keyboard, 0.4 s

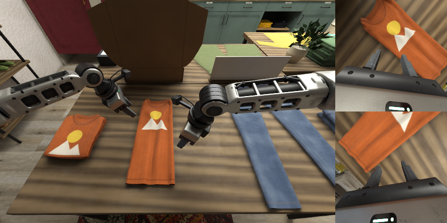R 58 428 253, -24 97 9, 44 2 90, 55. L -154 420 384, 36 91 19, 43 2 -90, 55. Base. Head 0 49. Camera 1340, 0 75 66, 100 0 0

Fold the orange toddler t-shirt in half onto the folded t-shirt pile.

R> a4 w37 i2 q12 j3 L> a6 f3 s23 k1 e13 j2
